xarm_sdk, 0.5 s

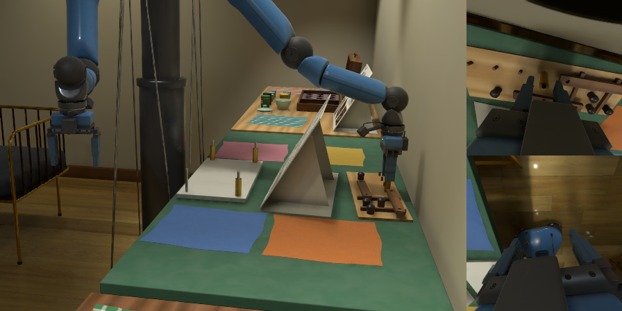R 527 -142 953, 0 0 -100, 0 -100 0, 94. L 303 716 861, 0 1 -100, 99 -12 0, 40. Base. Camera 1902 249 1338, -97 1 -26, 0 100 2
right.set_servo_cartesian([527.5, -141.7, 952.9, 180.0, 0.0, 0.0])
right.set_gripper_position(850)
left.set_servo_cartesian([303.2, 716.3, 861.1, -179.8, -0.3, 83.1])
left.set_gripper_position(362)
base.move(0.0, 0.0, 0.0)

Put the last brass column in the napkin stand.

right.set_servo_cartesian([527.4, -141.8, 952.9, 180.0, 0.0, 0.0])
left.set_servo_cartesian([303.6, 716.7, 845.9, -179.8, -0.4, 83.1])
base.move(0.2, 0.0, 0.0)
